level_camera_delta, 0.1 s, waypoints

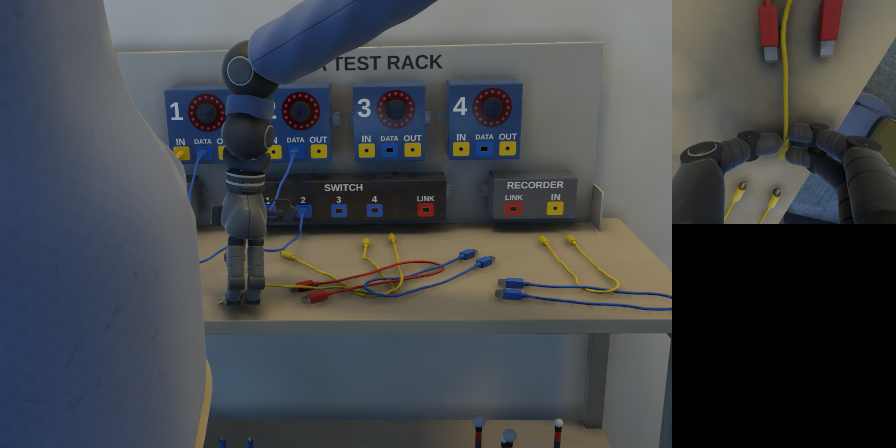R -168 486 1154, -11 99 -6, 26 -3 -96, 3, tips 0 -14 157, 15 10 159, -15 12 160. Camera 1294, -1 30 95, 100 3 0

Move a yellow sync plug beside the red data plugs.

R500501500500501500497t500515491i500487493m500486492
